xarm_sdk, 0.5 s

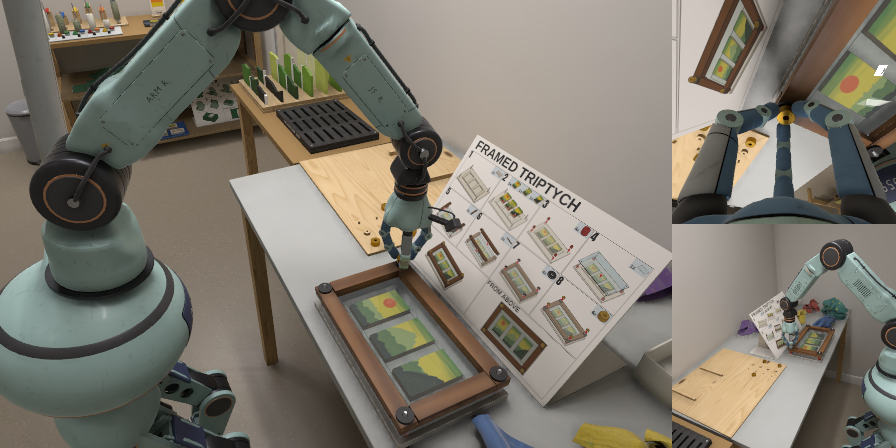R 484 -120 876, 0 0 -100, -100 3 0, 19, tips 0 -15 147, 16 10 148, -16 9 147. Base. Camera 63 -712 1478, 34 73 -59, 91 -42 -1
arm.set_servo_cartesian([484.2, -119.9, 875.9, -180.0, 0.1, -91.7])
arm.set_gripper_position(114)
arm.move_thumb(0.0, -15.1, 146.5)
arm.move_index(15.9, 9.9, 147.5)
arm.move_middle(-16.4, 8.8, 147.3)
base.move(0.0, 0.0, 0.0)

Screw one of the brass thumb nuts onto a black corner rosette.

arm.set_servo_cartesian([483.8, -118.5, 876.2, -180.0, 0.1, -45.4])
arm.set_gripper_position(174)
arm.move_thumb(0.0, -22.1, 146.5)
arm.move_index(19.8, 11.0, 146.1)
arm.move_middle(-19.1, 11.0, 146.8)
base.move(0.1, 0.0, 0.0)
